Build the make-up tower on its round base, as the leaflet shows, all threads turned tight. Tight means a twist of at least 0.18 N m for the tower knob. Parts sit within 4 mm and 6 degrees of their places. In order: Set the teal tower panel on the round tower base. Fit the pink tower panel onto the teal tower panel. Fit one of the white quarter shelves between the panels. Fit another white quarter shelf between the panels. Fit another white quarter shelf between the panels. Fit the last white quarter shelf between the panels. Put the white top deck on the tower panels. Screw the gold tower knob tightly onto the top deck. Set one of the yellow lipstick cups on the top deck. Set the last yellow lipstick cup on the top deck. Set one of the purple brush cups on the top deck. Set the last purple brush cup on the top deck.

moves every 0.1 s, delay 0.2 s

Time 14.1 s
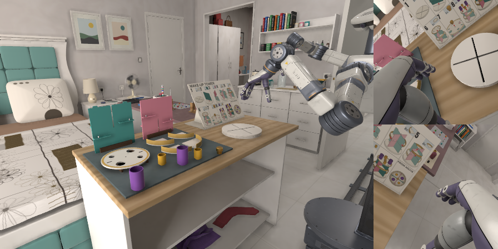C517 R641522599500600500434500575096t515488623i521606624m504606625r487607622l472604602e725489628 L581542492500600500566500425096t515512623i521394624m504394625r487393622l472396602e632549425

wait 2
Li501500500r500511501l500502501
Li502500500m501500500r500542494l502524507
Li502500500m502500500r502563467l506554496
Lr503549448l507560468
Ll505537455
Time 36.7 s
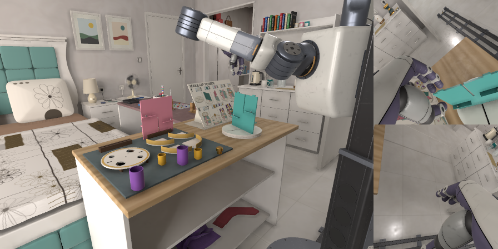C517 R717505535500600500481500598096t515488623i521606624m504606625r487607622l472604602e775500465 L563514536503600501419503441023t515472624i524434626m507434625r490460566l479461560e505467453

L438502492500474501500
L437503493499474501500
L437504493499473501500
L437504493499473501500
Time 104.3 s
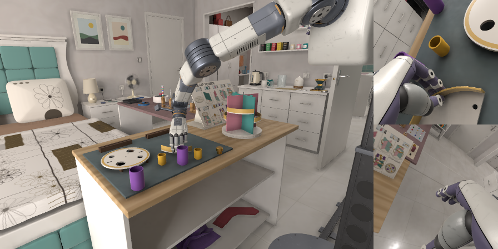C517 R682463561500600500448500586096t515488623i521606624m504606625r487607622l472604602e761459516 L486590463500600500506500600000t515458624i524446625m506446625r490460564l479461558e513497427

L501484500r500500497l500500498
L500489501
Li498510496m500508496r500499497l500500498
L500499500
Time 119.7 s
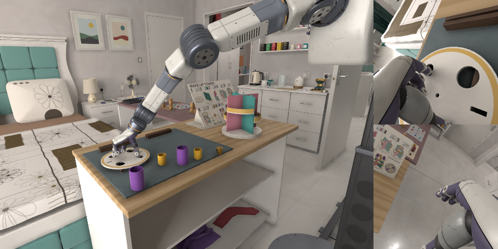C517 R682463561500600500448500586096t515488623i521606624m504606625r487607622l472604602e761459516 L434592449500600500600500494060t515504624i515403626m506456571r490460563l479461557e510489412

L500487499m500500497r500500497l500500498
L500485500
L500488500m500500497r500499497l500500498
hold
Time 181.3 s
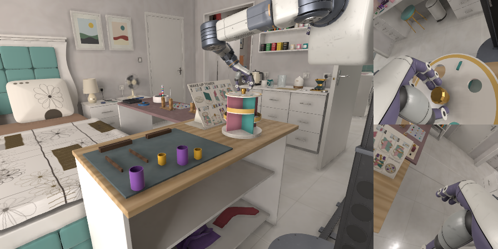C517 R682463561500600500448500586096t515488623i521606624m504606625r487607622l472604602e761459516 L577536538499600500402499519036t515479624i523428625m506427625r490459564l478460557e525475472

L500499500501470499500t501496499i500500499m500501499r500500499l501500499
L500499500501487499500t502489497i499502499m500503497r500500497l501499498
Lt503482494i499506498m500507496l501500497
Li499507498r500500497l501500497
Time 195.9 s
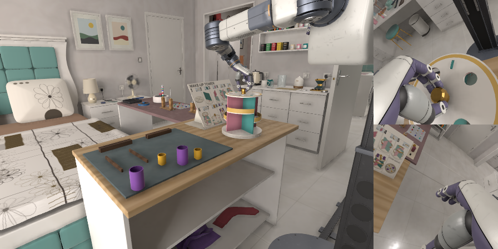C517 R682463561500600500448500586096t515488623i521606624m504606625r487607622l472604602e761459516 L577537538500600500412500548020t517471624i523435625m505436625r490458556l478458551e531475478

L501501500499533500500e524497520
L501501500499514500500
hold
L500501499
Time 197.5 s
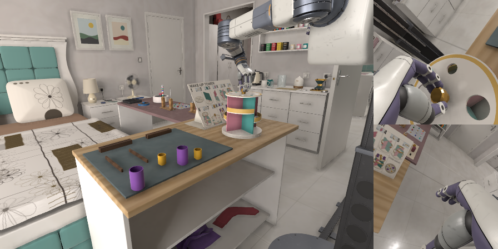C517 R682463561500600500448500586096t515488623i521606624m504606625r487607622l472604602e761459516 L577537538500600500470500595020t516471624i523435625m505436625r490457556l478458551e546472490

L501501499500533500500t500463482
hold
L500501499500503501500
hold
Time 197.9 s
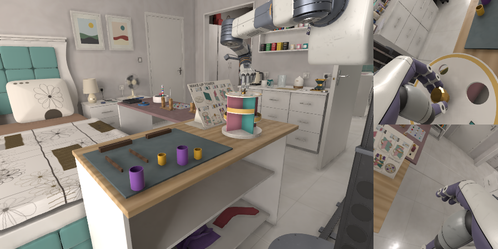C517 R683463561500600500448500586096t515488623i521606624m504606625r487607622l472604602e761459516 L577537538500600500507500600020t516471624i523435625m505436625r490457556l478458551e550471492

hold
L500501499500515500500e504494504
L500501499500527500500
L500501499500524500500
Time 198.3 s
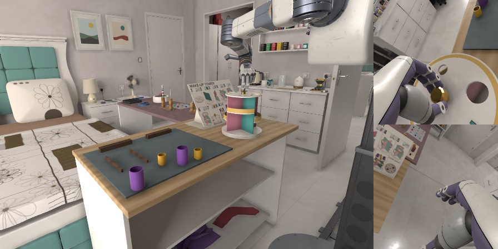C517 R682463561500600500448500586096t515488623i521606624m504606625r487607622l472604602e761459516 L577537538500600500509500600020t516471624i523435625m505436625r490457556l478458551e550471492

Lt498463483
hold
hold
L500501499500507501500
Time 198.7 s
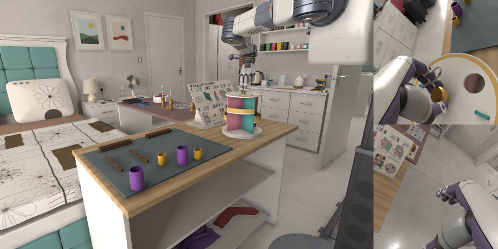C517 R683463561500600500448500586096t515488623i521606624m504606625r487607622l472604602e761459516 L577537538500600500533500594020t517471624i523435625m505436625r490457556l478458551e551468493

L500501499500511501500
L500501499500510500500t496463483
hold
hold
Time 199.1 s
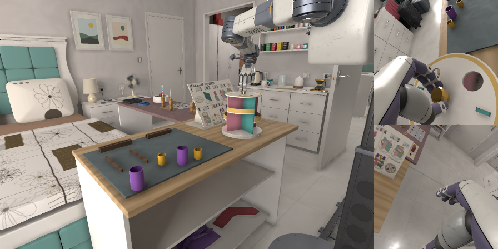C517 R683463561500600500448500586096t515488623i521606624m504606625r487607622l472604602e761459515 L577537538500600500541500591020t518471624i523435625m505437625r490457556l478458551e551468493

hold
Lt496480493i499510497m501509496
Lt500499500i500501500m500501500
Lt500502500i500498500m500498500
Lt499503500i500496500m499496500
Lt498507500i500492500m500492500r500501502l500501501
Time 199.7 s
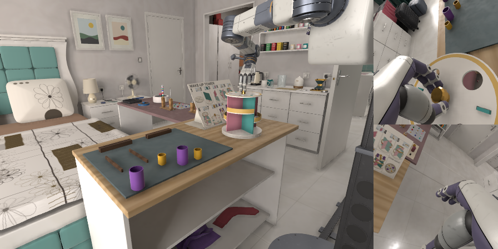C517 R683463561500600500448500586096t515488623i521606624m504606625r487607622l472604602e761459516 L577537537500600500543500590022t518472624i523434625m505436625r490457556l478458551e551468493

Lt497507499m501493500r500502504l500500503
Lt497504500i500498500r500501503l500501503
Lr500501506l501502506
L500494500t499499500r500501505e500492501
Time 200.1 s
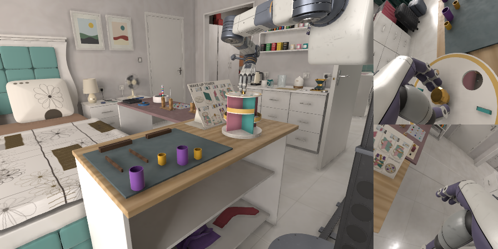C517 R682463561500600500448500586096t515488623i521606624m504606625r487607622l472604602e761459516 L577537537500600500543500590036t517479624i523427625m505429625r490458558l478459552e551468493

L500485501t500499500r500501505e500481501
L496479498500495500500t500505500i500494500m500494500r500500502l500500502e496478500
L491480491500487500500r500500502
L483487483500478500500r500500501
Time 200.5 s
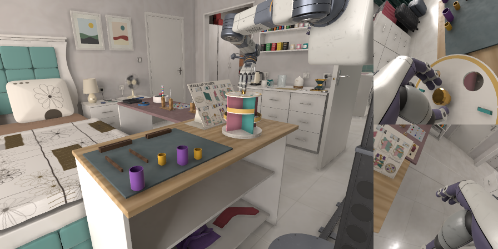C517 R682463561500600500448500586096t515488623i521606624m504606625r487607622l472604602e761459516 L577534537500600500543500590037t515480624i523428625m506427625r490460564l479461558e551464494

L476493477500472500500
L471500473500467500500
L470504472500466499500e460502469
L471505473500466499500
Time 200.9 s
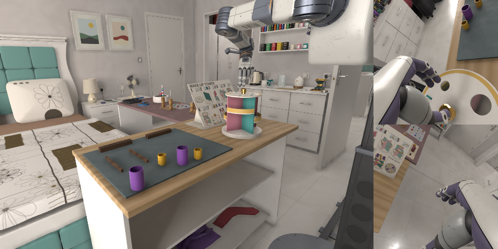C517 R683463561500600500448500586096t515488623i521606624m504606625r487607622l472604602e761459516 L571528532499600500518500598048t515485624i523422625m506422625r490460566l478461559e542461488

L472505473500466500500
L472505473499466500500
L471506473499466500500
L471507473500467500500e470503454
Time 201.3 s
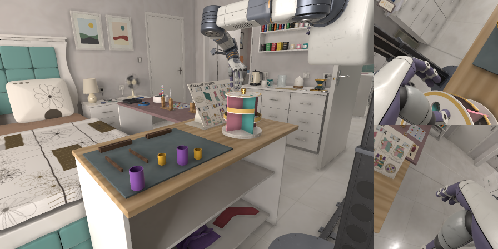C517 R682463561500600500448500586096t515488623i521606624m504606625r487607622l472604602e761459516 L560530521500600501471499596048t515485624i523422625m506421625r490460566l478461559e526462475

L471507473500467500500e472500450
L472507473500466500500e476500450
Re499501501 L472507472500466499500e479502446
L472506473501466499500e482502444
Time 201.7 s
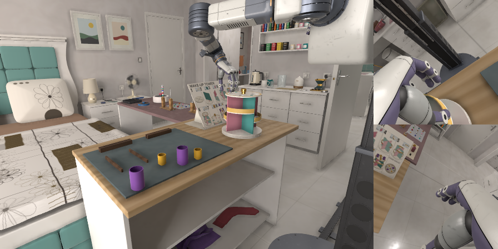C517 R682463561500600500448500586096t515488623i521606624m504606625r487607622l472604602e761459515 L548533510499600500431499572048t515485624i523422625m506421625r490460566l478461559e514464456

L472509472500467500500e486501444
L471507473500466500500
L471507473500466500500
L471508473500466500500
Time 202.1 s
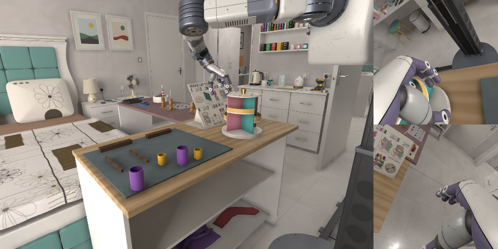C517 R682463561500600500448500586096t515488623i521606624m504606625r487607622l472604602e761459516 L537536499500600500405500532048t515485624i523422625m506421625r490460566l478461559e506464434

L472508473500466500500
L472509473500466500500
L472508473500467500500
L472509473500467500500
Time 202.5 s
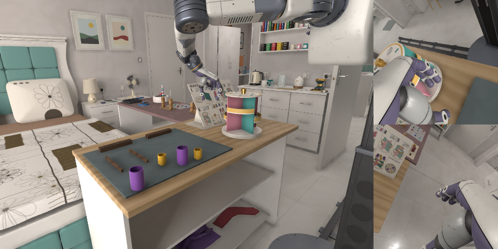C517 R682463561500600500448500586096t515488623i521606624m504606625r487607622l472604602e761459516 L525539488500600500401500485048t515485624i523422625m506421625r490460566l478461559e505465412

L472509474501467500500
L473510474500467500500
L472510473500466500500
L473511473500466501500
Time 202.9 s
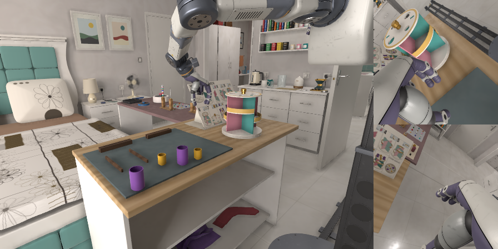C517 R682463561500600500448500586096t515488623i521606624m504606625r487607622l472604602e761459516 L514542477500600500419500442048t515485624i523422625m506421625r490460566l478461559e508464393

L473511474500466501500
L473512474500467500500
L473513474500467500500
L473514474500466501500
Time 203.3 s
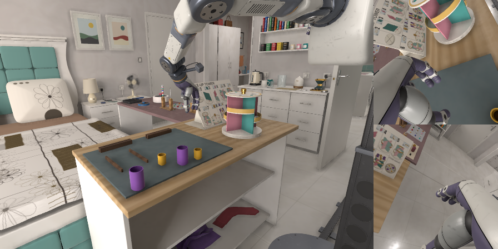C517 R682463561500600500448500586096t515488623i521606624m504606625r487607622l472604602e761459516 L502547467500600500455500411048t515485624i523422625m506421625r490460566l478461559e514462379

L473515475500466501500
Re500499500 L474516476500467500500e509498487
L476516477500469500500
L478515479500471501500
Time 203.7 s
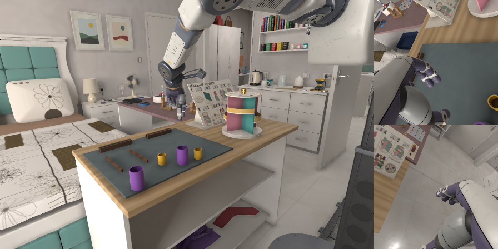C517 R682463561500600500448500586096t515488623i521606624m504606625r487607622l472604602e761459516 L491552456500600500500500400048t515485624i523422625m506421625r490460566l478461559e518460371

L482515482500475500500
L485515486500478500500
L485515487500479500500
L486516488500479500500
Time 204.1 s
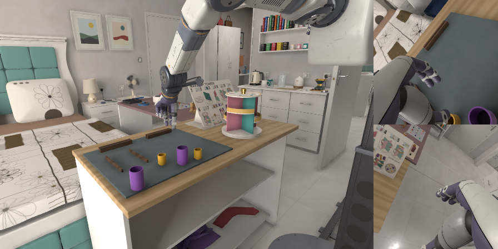C517 R682463561500600500448500586096t515488623i521606624m504606625r487607622l472604602e761459516 L483558448500600500539500408048t515485624i523422625m506421625r490460566l478461559e520459368

L487517488500478500500
L488517489500478501500
L489519490500478501500
L490521493500478501500
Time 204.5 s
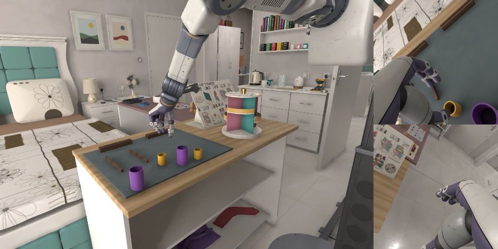C517 R682463561500600500448500586096t515488623i521606624m504606625r487607622l472604602e761459516 L478565443501600500564499423048t515485624i523422625m506421625r490460566l478461559e519461370

L493520495500480500500
L496517498501484500500
L499510499500491500500
L501504500500496500500
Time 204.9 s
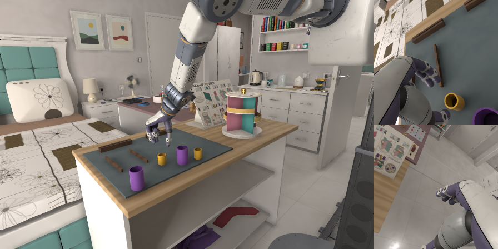C517 R682463561500600500448500586096t515488623i521606624m504606625r487607622l472604602e761459516 L474573440500600500583500445048t515485624i523422625m506421625r490460566l478461559e516463375

L500500500
hold
hold
hold
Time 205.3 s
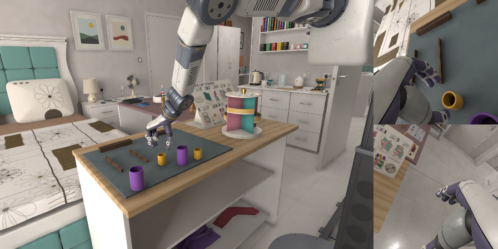C517 R682463561500600500448500586096t515488623i521606624m504606625r487607622l472604602e761459516 L473576439500600500588500452048t515485624i523422625m506421625r490460566l478461559e514464378

hold
L500501500
hold
hold
hold
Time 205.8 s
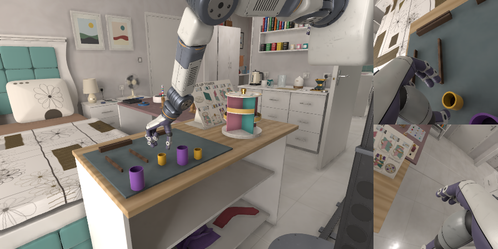C517 R682463561500600500448500586096t515488623i521606624m504606625r487607622l472604602e761459516 L473576439500600500588500452048t515485624i523422625m506421625r490460566l478461559e514464378

L500507500
L500514500
L500522500
L500524500e494512516
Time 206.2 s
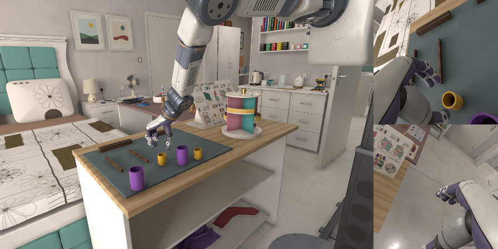C517 R682463561500600500448500586096t515488623i521606624m504606625r487607622l472604602e761459516 L473577439500600500588500452048t515485624i523422625m506421625r490460566l478461559e514464379

L500522500e496512513
L500517499
L500510500
L500506500
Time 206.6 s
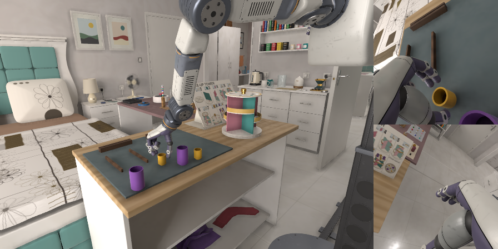C517 R682463561500600500448500586096t515488623i521606624m504606625r487607622l472604602e761459516 L473586439500600500588500452048t515485624i523422625m506421625r490460566l478461559e511469385

hold
hold
L500500500
Lt500487500i500512500m500511500
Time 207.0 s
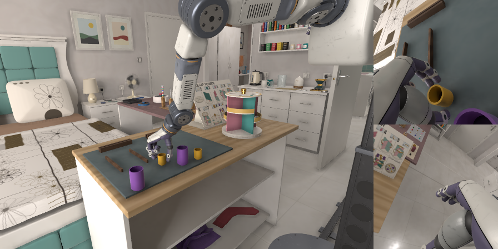C517 R682463561500600500448500586096t515488623i521606624m504606625r487607622l472604602e761459516 L473589439500600500588500452048t515485624i523422625m506421625r490460566l478461559e511470387

hold
Lt500488500i500512500m500511500
Lt500499500i500502500m500502500
Lt501495498i500502499m500500499r500500499l501500499
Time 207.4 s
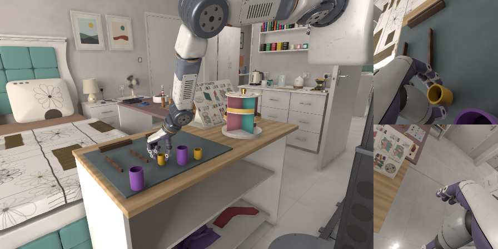C517 R682463561500600500448500586096t515488623i521606624m504606625r487607622l472604602e761459516 L473589439500600500588500452029t515475624i523431626m506431625r490460566l478461559e511470387

Lt502488496i499505498m500502498r500500497l501500497
Lt502484496i499507498m500505498
Lt502486497i499508498r500500497l501500497
L500499500t501486496i499510497m500507498r500500497
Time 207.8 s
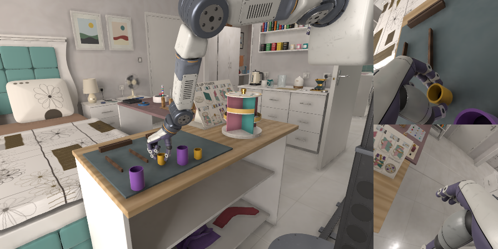C517 R682463561500600500448500586096t515488623i521606624m504606625r487607622l472604602e761459516 L473589439500600500588500452027t515473624i524431625m506432624r490460564l479461557e511470387

L500497500t501488497i499509498m500506499r500500497l500500498
L500495500t501491498i499508498m500504499r500500497l500500498
L500493500i499507499r500500497l500500498
L500491500l500499498
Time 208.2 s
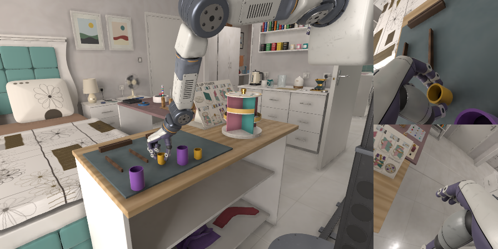C517 R682463561500600500448500586096t515488623i521606624m504606625r487607622l472604602e761459516 L473588439500600500588500452026t515473624i524432625m506433625r490460561l479461555e511470387

L500489500t502490498r500499498l500499498
L500491500
hold
Lr499499499l500499499
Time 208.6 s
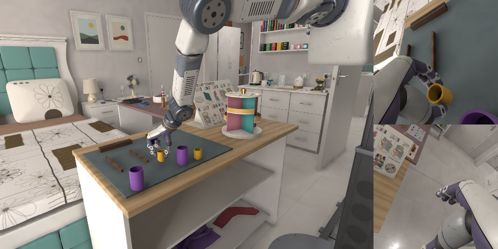C517 R682463561500600500448500586096t515488623i521606624m504606625r487607622l472604602e761459516 L473584439500600500588500452026t515474624i524432626m506433625r491460558l479460552e512468384

hold
hold
L502490501500502500500r500498499l500499500
L504478503500504500500
L508466508500506500500
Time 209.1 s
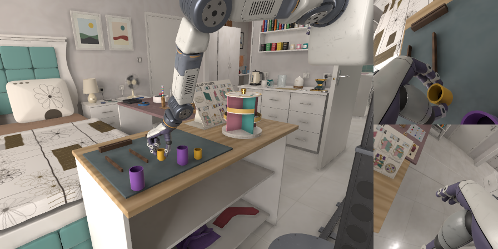C517 R682463561500600500448500586096t515488623i521606624m504606625r487607622l472604602e761459516 L473584439500600500588500452027t515474624i524432626m506433625r490459557l478459551e512468384

L514459515500508500500
L523456524500509500500
L530457531501510500500t501488497
L535461536501511500500t501487497i499508498m500504499
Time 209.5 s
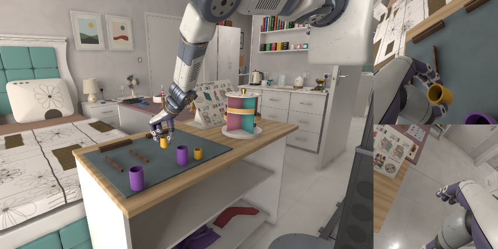C517 R682463561500600500448500586096t515488623i521606624m504606625r487607622l472604602e761459516 L477569444500600500583500444027t515474624i524432626m506433625r490457556l478458551e515463376

L537465538500511500500t501485496i499509497m500505498
L539469540500511499500t501487497i499508498m500504499
L540472542500511499500t502486497i498509498m500505499
L541474543501511499500t502484496
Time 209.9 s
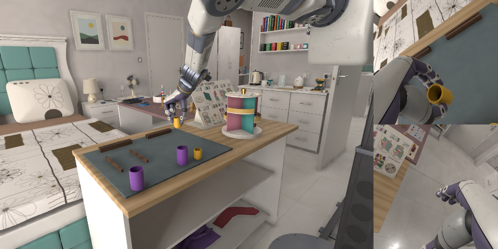C517 R683463561500600500448500586096t515488623i521606624m504606625r487607622l472604602e761459516 L492554458500600501574501433026t515473624i524432625m506433624r490457556l478458551e518461371

L542475544501511500500m500506498
L543477544501511500500t502485496i499510497
L543479545500511499500
L543480545500511499500t502490498i499508498m500504499e482503542
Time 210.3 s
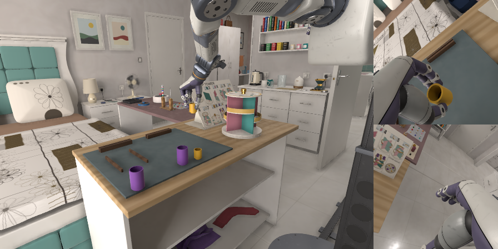C517 R682463561500600500448500586096t515488623i521606624m504606625r487607622l472604602e761459516 L508543475500600502563501422026t515473624i523432626m506433625r490457556l478458551e514462377

L543481545500511499500
L543481545501511500500
L543483544501510500500i499507498
L544483545501510499500
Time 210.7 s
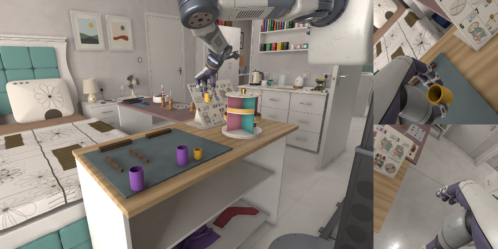C517 R682463561500600500448500586096t515488623i521606624m504606625r487607622l472604602e761459516 L526535493501600501550501413026t515474624i524432625m506433625r490457556l478458551e508464394

L544484545500511499500
L544485546500511499500e500499562
L544487545500511500500e504495562
L545487546501511500500e509496562
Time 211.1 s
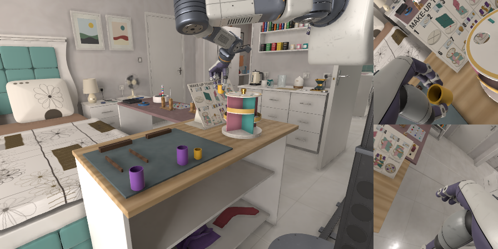C517 R682463561500600500448500586096t515488623i521606624m504606625r487607622l472604602e761459516 L544529511502600502537501407026t515474624i524432625m506433625r490457556l478458551e504465416

L545489546501511500500e513496560
L544492546501510499500
L544495546500511499500
L543501544500511499500
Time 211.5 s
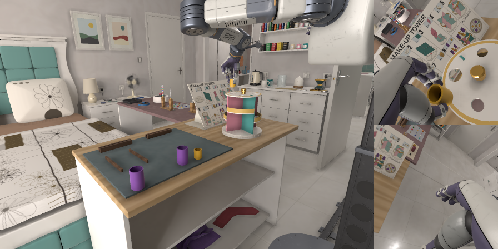C517 R682463561500600500448500586096t515488623i521606624m504606625r487607622l472604602e761459516 L561524529502600502522501403026t515474624i524432625m506433625r490457556l478458551e508464441

L540507541501510499500t501487497e525506545
L532516532501508500500t502485496i499508498m500505498e522508535
L522522523501507500500t502484495i499509498
L511523511
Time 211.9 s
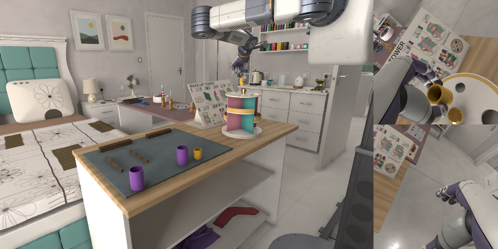C517 R682463561500600500448500586096t515488623i521606624m504606625r487607622l472604602e761458516 L578525547504600501508501400026t515474624i524432625m506433625r490457556l478458551e517465462

L503519504501503499500i498510498m500506498
L500511500t502485496
hold
Lt501490498i499508498m500503499
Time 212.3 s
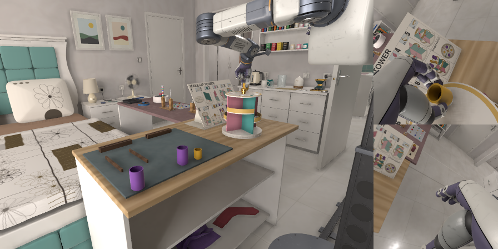C517 R682463561500600500448500586096t515488623i521606624m504606625r487607622l472604602e761459516 L583533551504600501502501400026t515473624i524432625m506433625r490457556l478458551e522470469

hold
hold
L499501500501500501500i499507498
L499501500501500502500
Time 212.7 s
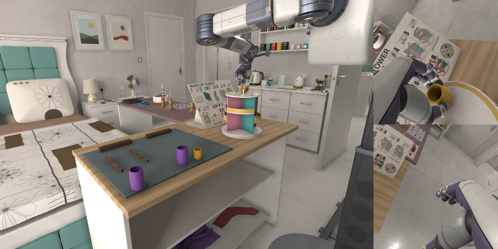C517 R683463561500600500448500586096t515488623i521606624m504606625r487607622l472604602e761459516 L583534551504600502502502400026t515474624i524432625m506433625r490457556l478458551e522471468

L499503500
L500503500
L500504500
L500503500
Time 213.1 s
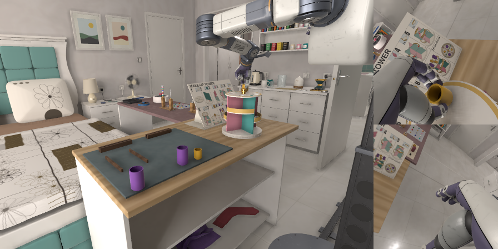C517 R682463561500600500448500586096t515488623i521606624m504606625r487607622l472604602e761459516 L583535551503600503502503400026t515474624i524432625m506433625r490457556l478458551e522471469

L500504500
L500503500
L500503500
hold
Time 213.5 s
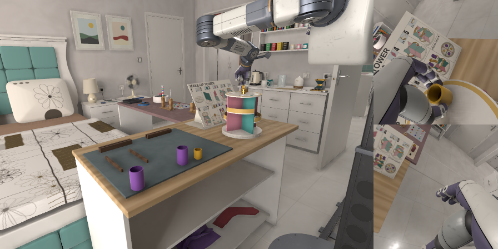C517 R682463561500600500448500586096t515488623i521606624m504606625r487607622l472604602e761459515 L583536551503600503502503400026t515474624i524432625m506433625r490457556l478458551e522472468

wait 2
Lt501495499i500504499m500502499
Lt501500500i500501500m500501500
Lt500502500i500498500m500498500
Lt500504500i500496500m500495500
Lt500507500i500492500m500492500r500501502l500501501
